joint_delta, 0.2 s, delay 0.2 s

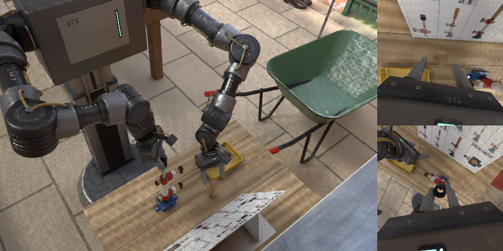R joints 91 9 -102 105 -67 -15 -42, 498 -3 300, 21 21 -96, 71 -71 0, 28. L joints 75 23 -116 88 -44 -28 -40, 563 176 116, 33 -6 -94, -16 -99 0, 64. Torso joints 856. Base. Camera 996 -277 1169, -51 38 -77, 58 81 2

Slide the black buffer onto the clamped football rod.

R452498476470533460461472 L445459488370568538429500 B500500500
